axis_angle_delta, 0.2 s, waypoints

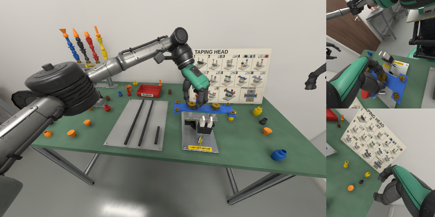R 528 -458 215, -1 0 -100, 99 17 -2, 40, tips 15 19 124, 23 74 126, 7 75 125, -10 41 66, -21 39 60. L 507 -56 148, 1 1 -100, 59 80 1, 20, tips 15 -29 124, 24 -66 125, 6 -63 125, -10 -41 57, -22 -41 51. Base. Head 7 31. Camera 165 10 409, 75 10 -65, 12 -99 -2

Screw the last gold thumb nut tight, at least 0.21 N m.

right position: 0.0 0.1 0.1; gripper: 4.0; thumb: 0.0 0.0 0.0; index: 0.0 0.0 0.0; middle: 0.0 0.1 0.0; ring: 0.0 0.0 -0.1; little: 0.0 0.0 0.0
left position: -0.1 0.2 -0.1; rotation: 0.02 0.05 -1.00 24.3; gripper: 0.5; thumb: 0.1 -1.4 -0.4; index: -0.1 1.1 -0.3; middle: 0.0 0.9 -0.3; ring: -0.1 -0.1 0.0; little: 0.1 0.0 0.0
base: 0.0 0.0 0.0
